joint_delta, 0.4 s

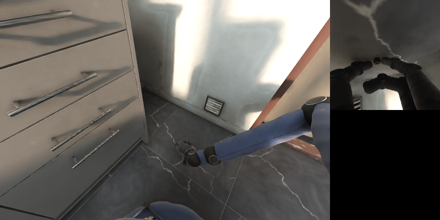R joints 77 29 -136 119 13 -67 37, 650 -17 27, 71 23 -67, -4 96 29, 8, tips 0 -44 170, 15 -2 169, -15 -25 119. Torso joints 47. Base. Head 10 45. Camera 133 11 865, 69 12 -71, 17 -99 0

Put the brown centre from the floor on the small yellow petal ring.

R498500499498509503493501t500498498i500501501m500500500 B500500500 E500500
